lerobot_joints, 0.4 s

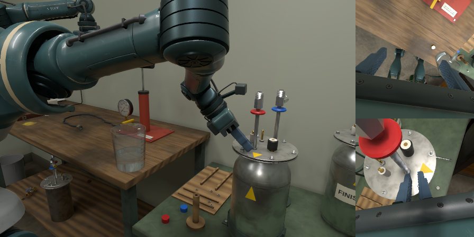R joints 47 110 -67 125 47 -77 -72, 290 -599 983, 14 -66 -74, -97 -23 2, 14. L joints 118 12 -97 72 -63 98 -120, 484 27 1175, 0 0 -100, 0 -100 0, 110. Torso joints 414. Base. Camera -317 -609 1231, 91 31 -29, 32 -95 0
{"right_j1.pos": 46.5, "right_j2.pos": 109.7, "right_j3.pos": -67.4, "right_j4.pos": 124.8, "right_j5.pos": 47.2, "right_j6.pos": -76.8, "right_j7.pos": -71.9, "right_grip.pos": 13, "left_j1.pos": 118.4, "left_j2.pos": 12.2, "left_j3.pos": -96.9, "left_j4.pos": 72.3, "left_j5.pos": -63.3, "left_j6.pos": 97.8, "left_j7.pos": -119.8, "left_grip.pos": 100, "t1.pos": 414.2, "forward.pos": 0.0, "left.pos": 0.0, "turn_left.pos": 0.0}

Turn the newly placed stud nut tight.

{"right_j1.pos": 46.4, "right_j2.pos": 109.8, "right_j3.pos": -66.8, "right_j4.pos": 128.4, "right_j5.pos": 46.8, "right_j6.pos": -79.6, "right_j7.pos": -69.3, "right_grip.pos": 13, "left_j1.pos": 118.4, "left_j2.pos": 12.4, "left_j3.pos": -96.9, "left_j4.pos": 72.5, "left_j5.pos": -63.3, "left_j6.pos": 97.7, "left_j7.pos": -119.8, "left_grip.pos": 100, "t1.pos": 414.2, "forward.pos": 0.0, "left.pos": 0.0, "turn_left.pos": 0.0}
